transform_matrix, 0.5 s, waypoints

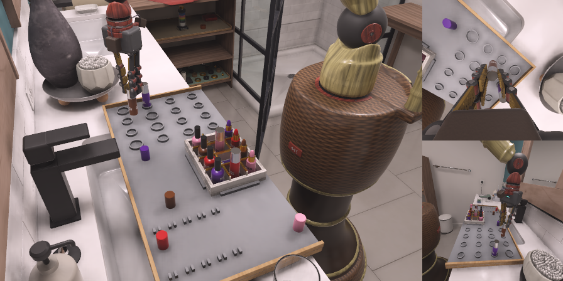R 628 -276 149, 1 0 -100, 54 -84 1, 23. Base. Camera 874 585 648, -40 -67 -63, -86 52 0
matrix: 0.842 0.539 0.008 0.628 0.539 -0.842 -0.003 -0.276 0.006 0.007 -1.000 0.149; gripper: 0.023
base: 0.000 0.000 0.000

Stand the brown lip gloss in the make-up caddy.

matrix: 0.415 0.910 -0.001 0.531 0.910 -0.415 -0.002 -0.128 -0.002 0.000 -1.000 0.202; gripper: 0.018
